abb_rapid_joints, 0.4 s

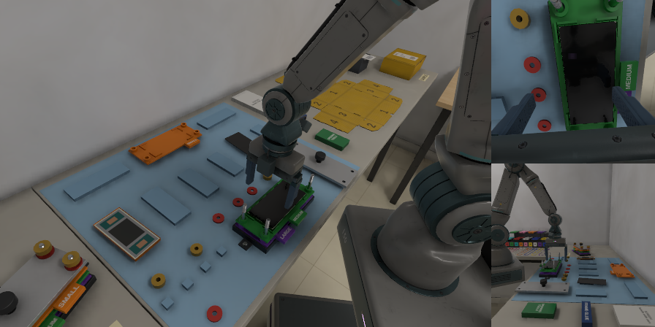R joints -1 13 -27 139 12 30 89, 353 -125 74, 1 0 -100, -82 57 0, 100. Torso joints 471. Base. Camera 412 360 543, 0 -77 -63, -99 -7 9
MoveAbsJ [-1.2,13.1,-26.5,138.9,12.4,29.7,89.0], vmax, fine, tool0;
g_MoveTo 99.9;
Set_torso [470.8];
Set_base [0.0,0.0,0.0];

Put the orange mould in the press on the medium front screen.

MoveAbsJ [7.8,25.5,-22.4,118.9,15.8,38.2,83.7], vmax, fine, tool0;
